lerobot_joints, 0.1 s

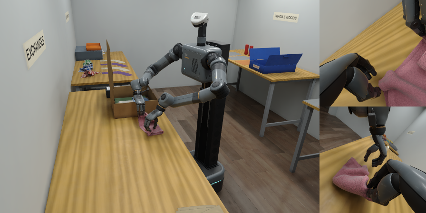R joints 34 40 -49 103 71 -50 -27, 535 0 95, 4 17 -98, 25 95 18, 0, tips 16 33 123, 24 49 124, 6 48 125, -13 48 121. L joints 45 63 -81 113 18 -56 86, 547 164 62, 0 0 -100, -100 1 0, 30, tips 17 -24 124, 26 -70 124, 6 -71 125, -15 -69 121. Torso joints 717. Base. Camera 1207 1431 860, -45 -79 -41, -87 49 1
{"right_j1.pos": 34.5, "right_j2.pos": 39.7, "right_j3.pos": -48.6, "right_j4.pos": 103.0, "right_j5.pos": 71.5, "right_j6.pos": -50.0, "right_j7.pos": -26.8, "right_grip.pos": 0, "right_thumb_x.pos": 16.3, "right_thumb_y.pos": 33.2, "right_thumb_z.pos": 122.9, "right_index_x.pos": 23.6, "right_index_y.pos": 48.6, "right_index_z.pos": 124.2, "right_middle_x.pos": 5.6, "right_middle_y.pos": 48.2, "right_middle_z.pos": 124.7, "right_ring_x.pos": -12.6, "right_ring_y.pos": 47.6, "right_ring_z.pos": 121.2, "left_j1.pos": 45.4, "left_j2.pos": 63.0, "left_j3.pos": -80.5, "left_j4.pos": 113.5, "left_j5.pos": 18.2, "left_j6.pos": -55.9, "left_j7.pos": 86.2, "left_grip.pos": 31, "left_thumb_x.pos": 17.1, "left_thumb_y.pos": -23.8, "left_thumb_z.pos": 123.7, "left_index_x.pos": 25.7, "left_index_y.pos": -70.5, "left_index_z.pos": 124.5, "left_middle_x.pos": 5.6, "left_middle_y.pos": -70.6, "left_middle_z.pos": 124.5, "left_ring_x.pos": -14.5, "left_ring_y.pos": -68.9, "left_ring_z.pos": 120.8, "t1.pos": 717.0, "forward.pos": 0.0, "left.pos": 0.0, "turn_left.pos": 0.0}

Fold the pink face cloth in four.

{"right_j1.pos": 34.5, "right_j2.pos": 39.7, "right_j3.pos": -48.6, "right_j4.pos": 103.0, "right_j5.pos": 71.5, "right_j6.pos": -50.0, "right_j7.pos": -26.8, "right_grip.pos": 0, "right_thumb_x.pos": 21.4, "right_thumb_y.pos": 66.4, "right_thumb_z.pos": 107.9, "right_index_x.pos": 21.6, "right_index_y.pos": 28.3, "right_index_z.pos": 113.2, "right_middle_x.pos": 5.6, "right_middle_y.pos": 37.7, "right_middle_z.pos": 118.8, "right_ring_x.pos": -13.1, "right_ring_y.pos": 47.5, "right_ring_z.pos": 121.2, "left_j1.pos": 44.2, "left_j2.pos": 59.9, "left_j3.pos": -79.2, "left_j4.pos": 112.9, "left_j5.pos": 17.2, "left_j6.pos": -63.3, "left_j7.pos": 92.5, "left_grip.pos": 25, "left_thumb_x.pos": 17.1, "left_thumb_y.pos": -28.9, "left_thumb_z.pos": 122.7, "left_index_x.pos": 25.7, "left_index_y.pos": -66.8, "left_index_z.pos": 124.0, "left_middle_x.pos": 5.6, "left_middle_y.pos": -68.7, "left_middle_z.pos": 124.1, "left_ring_x.pos": -14.9, "left_ring_y.pos": -68.7, "left_ring_z.pos": 120.8, "t1.pos": 717.1, "forward.pos": 0.1, "left.pos": 0.0, "turn_left.pos": 0.0}
